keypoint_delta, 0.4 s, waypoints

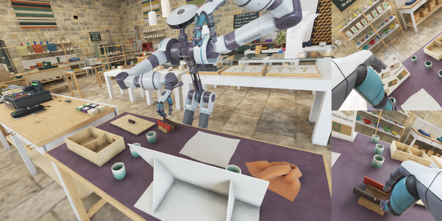R -42 485 1088, 10 98 -14, -79 -1 -61, 26, tips 22 35 153, 30 81 154, 6 81 155. L 169 23 770, 0 100 0, 68 0 73, 119, tips 21 14 152, 30 -130 154, 6 -130 154. Base. Camera 1421, -4 39 92, 99 11 0

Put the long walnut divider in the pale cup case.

R498549501503500504496501498t500500500i500500500m500501500 L500500500 B500500500
